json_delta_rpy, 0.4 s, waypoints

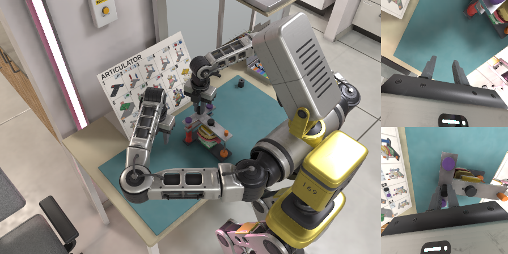R 440 34 166, 1 0 -100, -94 -35 -1, 15. L 431 237 167, 0 0 -100, -89 -46 0, 40. Base. Camera -203 657 1138, 48 -43 -77, -67 -74 -1

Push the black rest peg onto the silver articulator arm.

{"right": {"position": {"x": 0.0, "y": 0.0, "z": -14.5}, "rotation": {"roll": 0.0, "pitch": 0.2, "yaw": 0.0}, "grip": 0.00}, "left": {"position": {"x": 0.5, "y": 0.1, "z": -0.3}}}
